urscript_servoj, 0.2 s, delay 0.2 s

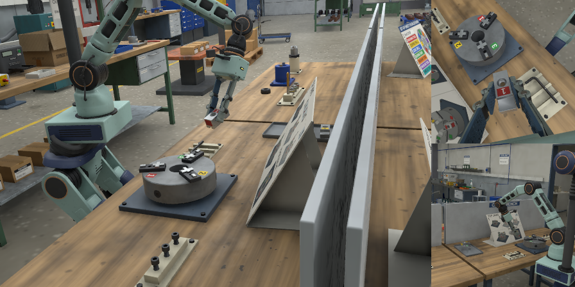R joints 0 35 -8 86 -22 77 -53, 495 -159 168, -30 -40 -87, -82 58 2, 32. Torso joints 327. Base. Camera 702 -1385 540, -16 92 -35, 99 14 -7
servoj([-0.0049, 0.6087, -0.1319, 1.5002, -0.3823, 1.3367, -0.9262])
rq_move(197)
set_torso([0.327])
set_base([0.000, 0.000, 0.0000])

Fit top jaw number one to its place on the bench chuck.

servoj([0.1377, 0.6727, -0.2245, 1.4460, -0.3236, 1.4485, -0.8745])
rq_move(255)
